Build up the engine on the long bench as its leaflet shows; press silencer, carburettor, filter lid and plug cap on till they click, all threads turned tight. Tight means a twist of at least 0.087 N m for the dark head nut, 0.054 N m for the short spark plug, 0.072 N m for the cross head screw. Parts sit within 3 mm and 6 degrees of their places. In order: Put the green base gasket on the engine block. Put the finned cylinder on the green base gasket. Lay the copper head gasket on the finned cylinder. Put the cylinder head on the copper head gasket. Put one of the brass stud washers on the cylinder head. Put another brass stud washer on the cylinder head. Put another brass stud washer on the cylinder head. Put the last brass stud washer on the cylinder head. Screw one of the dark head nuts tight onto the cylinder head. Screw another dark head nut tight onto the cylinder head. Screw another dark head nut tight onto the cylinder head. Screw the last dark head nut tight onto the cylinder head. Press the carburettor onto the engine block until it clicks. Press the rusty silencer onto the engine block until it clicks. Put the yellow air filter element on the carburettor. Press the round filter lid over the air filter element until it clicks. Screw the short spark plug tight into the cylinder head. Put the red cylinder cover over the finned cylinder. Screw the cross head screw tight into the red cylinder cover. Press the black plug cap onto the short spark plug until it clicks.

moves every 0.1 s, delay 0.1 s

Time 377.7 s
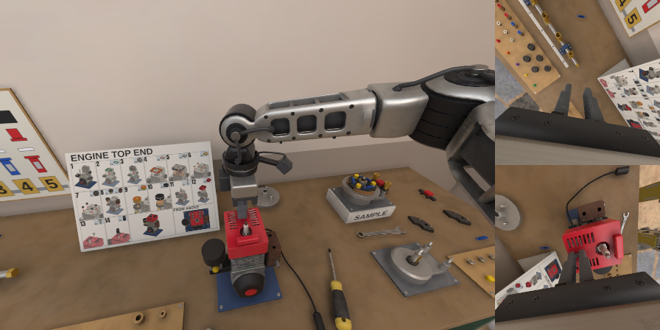C534 R497586326500600500513500401007e567519311 L359559301478596520560497580023e371532223

hold
R500500500500477500510
R500500500500454500507e499503501
R500501500500446500500
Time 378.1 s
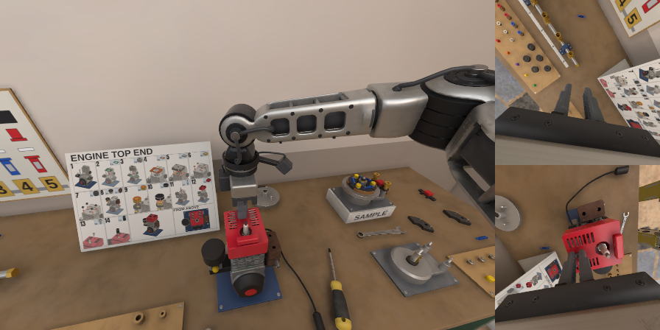C534 R497586326500600500524500403017e567519311 L359559301478596520560497580023e371532223

R500500500500446500500
R501500500500445499500
R500500500500445500500
R500500500500446500500
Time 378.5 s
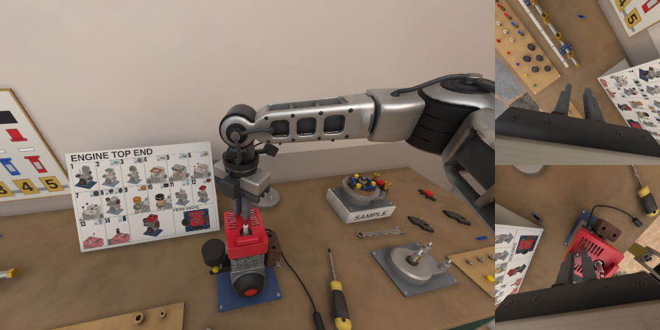C534 R498586326500600500587500451014e568521312 L359560301478596520560497580023e371532223

R500500501501446500500
R500500500500445500500e500501500
R500500500500445500500
R500500500500446500500
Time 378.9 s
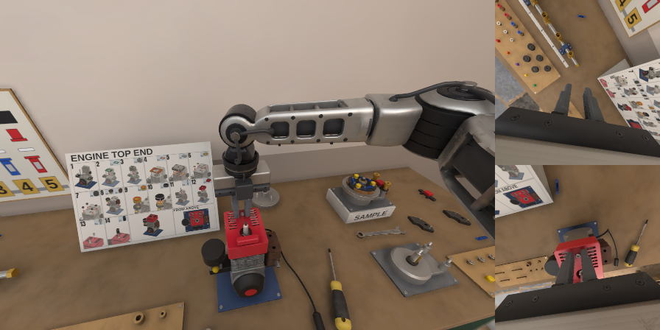C534 R497586326500600500595500530014e568523312 L359560301478596520560497580023e371532223

R500500500500446500500
R500500500500445500500
R500500500500445500500
R500500500500446500500
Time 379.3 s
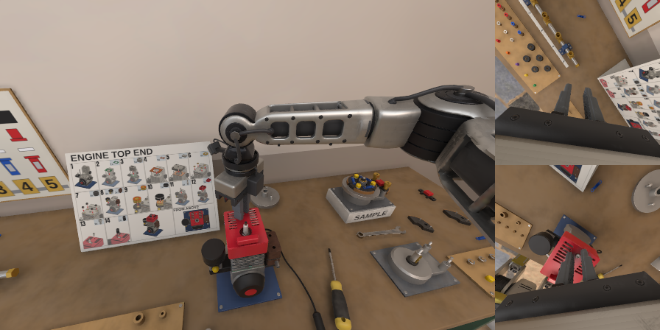C534 R497586326500600500544500590014e568525312 L359559301478596520560497580023e371532223

R500500500500446500500
R500501500500445500500e500500500
R500501500500445500500
R500500500501446500500
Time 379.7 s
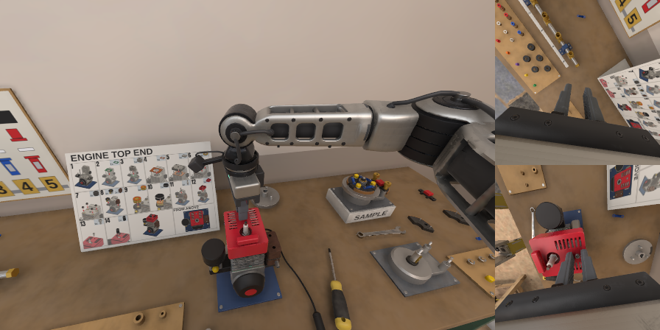C534 R497586326500600500464500593014e568526312 L359559301478596520560497580023e371532223

R500500500500446500500
R500500500500445499500
R499500500500449500500
R499500499500468500500
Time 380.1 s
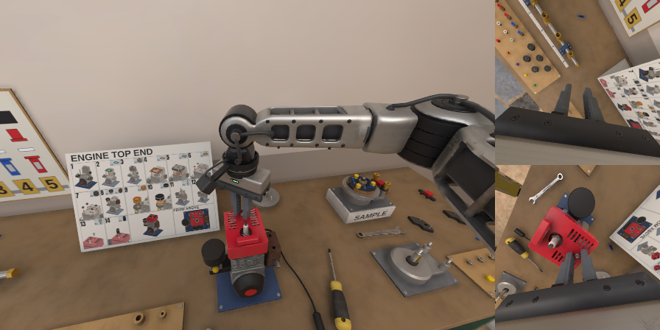C534 R497586327500600500407500538014e568528312 L359560301478596520560497580023e371532223

R501500500500492500485
R500500500500521500500
R499500500500544500500
R499500500500553500500e498495500
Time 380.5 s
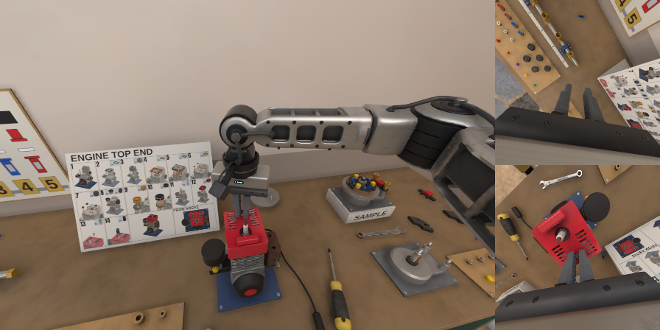C534 R498586326500600500403500524008e568528312 L359560301478596520560497580023e371532223

R499500500500555501500
R499500500500555501500
R499500500500554500500
R499500500500554500500
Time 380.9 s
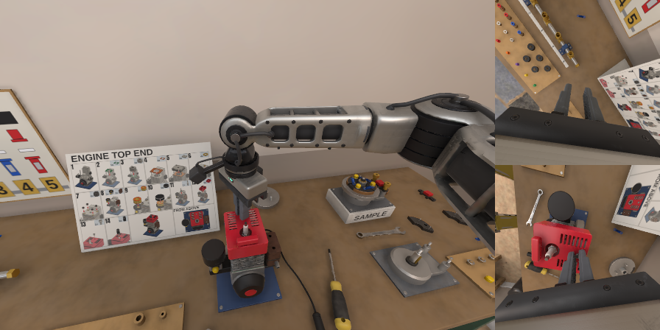C534 R497586326500600500450500587008e568527312 L359560301478596520560497580023e371532223

R499500500500554500500e500493499
R499500500500555501500
R499500500500555500500
R499500500500554500500
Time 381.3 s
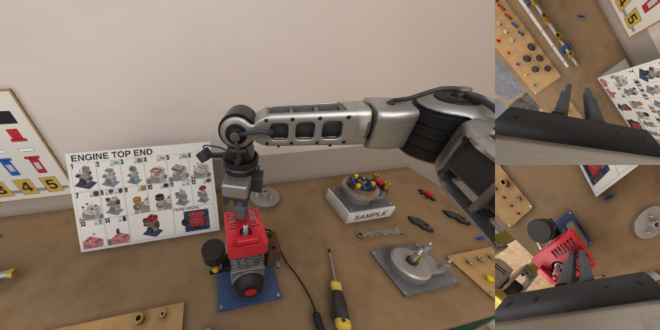C534 R498586327500600500529500596008e568525312 L359560301478596520560497580023e371532223

R499500500500554500500
R499500500500555501500
R499500499501555501500
R499500499500554500500
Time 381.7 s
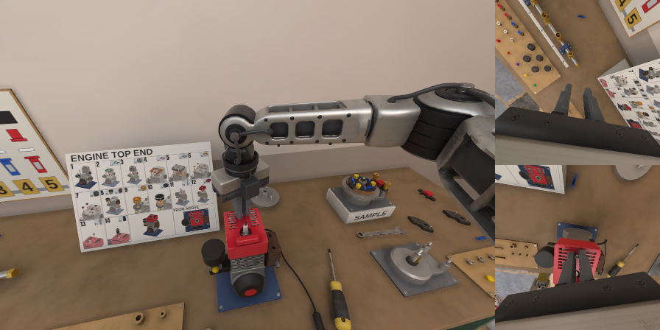C534 R498586327500600499589500545008e568524312 L359560301478596520560497580023e371532223

R499500499500554500500
R499500499500555501500e499493499
R499500499500555501500
R499500500500554501500
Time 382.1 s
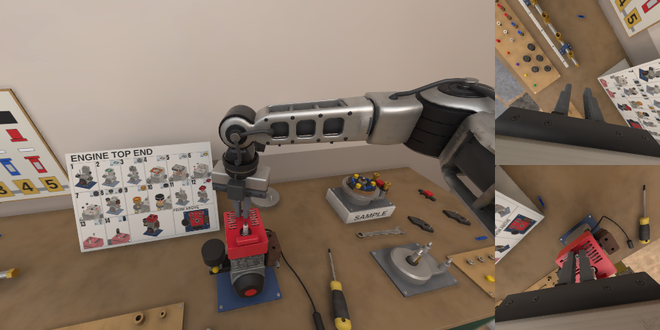C534 R498586327500600500594500466008e568522312 L359560301478596520560497580023e371532223

R499500500500554500500
R499500500500555500500
R500500500500552500500
R500500500500532500500
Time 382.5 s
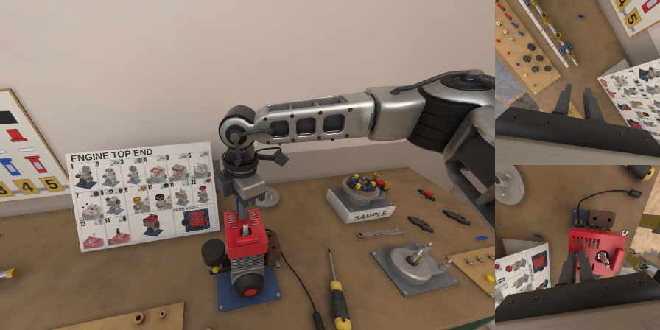C534 R497586326500600500540500408008e567520311 L359560301478596520560497580023e371532223

R500500500500511500500
hold
hold
R500500500500478500510
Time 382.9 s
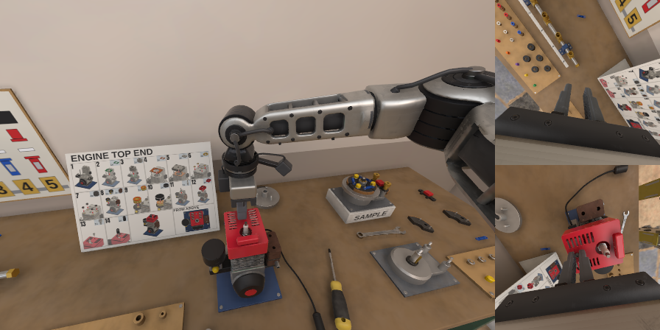C534 R497586327500600500512500401008e567519311 L359560301478596520560497580023e371532223

R500500500500456500507
R501500500500447500500
R501501500500446500500e502502500
R500500500500446500500
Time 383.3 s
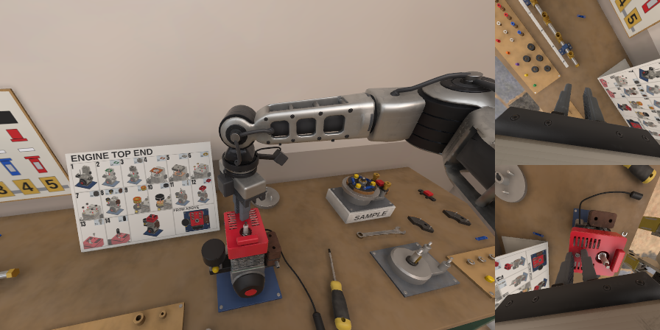C534 R497586326500600500560500420015e568521312 L359560301478596520560497580023e371532223

R500500501500450499500
R500500501500468500500
R500500500500492500485
R500501500500521500500
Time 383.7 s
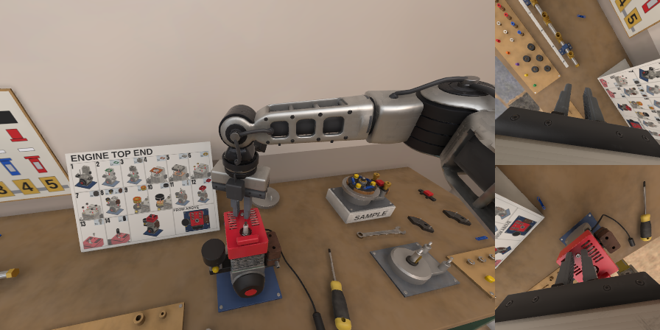C534 R497586327500600500597500475015e568522312 L359560301478596520560497580023e371532223

R499500500500543500500
R499500500500553500500
R499500500500555500500
R499500500500555501500
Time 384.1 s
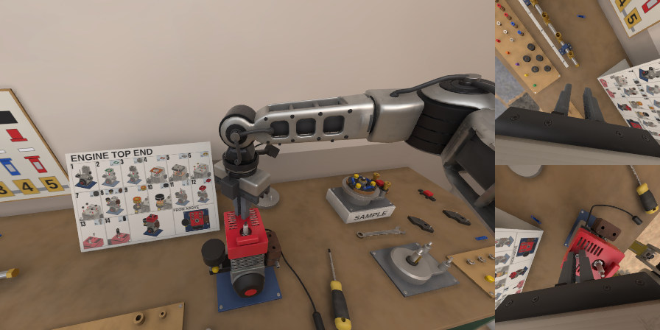C534 R498586327500600500572500431008e567521312 L359560301478596520560497580023e371532223

R500500500500551501500
R500500500500532500500
hold
R500500500500502500500
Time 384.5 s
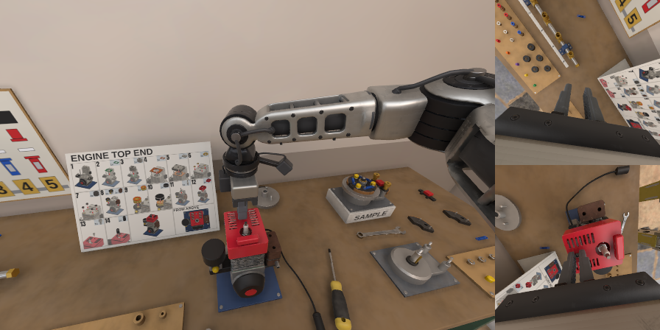C534 R498586326500600500513500401008e567520311 L359560301478596520560497580023e371532223

hold
R500500500500500500510
R500500500500500500507
hold
